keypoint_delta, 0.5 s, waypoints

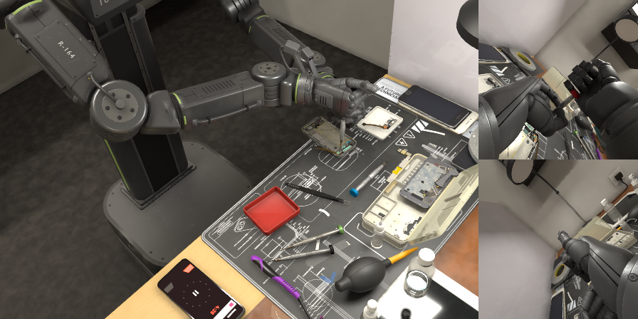R 188 600 690, 94 1 34, 34 2 -94, 0, tips 45 84 65, 19 39 47, 4 37 44, -10 35 39, -24 37 53. L 130 677 664, -23 0 -97, -97 0 23, 0, tips 15 -29 90, 16 -45 92, 5 -37 53, -9 -35 47, -18 -35 43. Base. Camera 763, -8 75 66, 99 11 0

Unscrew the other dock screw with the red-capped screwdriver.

R500499500500502499501502499t500500500i500502499m500502499r500501499l499500499 L464500503577501487578501500t500494497i502507496r500500500l501501501 B500500500
